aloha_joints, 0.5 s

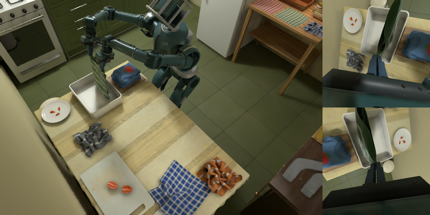R joints 99 45 -74 91 90 -92 -48, 544 -206 1084, 32 17 -93, 94 6 33, 5. L joints 120 7 -103 76 104 -75 -13, 532 -45 1084, 35 -11 -93, -93 -16 -33, 3. Torso joints 346. Base. Camera 806 1071 2180, -32 -48 -82, -84 54 1
[2.092, 0.114, -1.793, 1.332, 1.815, -1.315, -0.231, 0.03, 1.733, 0.787, -1.299, 1.591, 1.573, -1.606, -0.843, 0.04, 0.346, 0.000, 0.000, 0.000]

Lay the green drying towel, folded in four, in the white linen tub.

[2.079, 0.133, -1.765, 1.384, 1.850, -1.339, -0.204, 0.03, 1.724, 0.811, -1.292, 1.637, 1.622, -1.659, -0.821, 0.04, 0.346, 0.000, 0.000, 0.000]
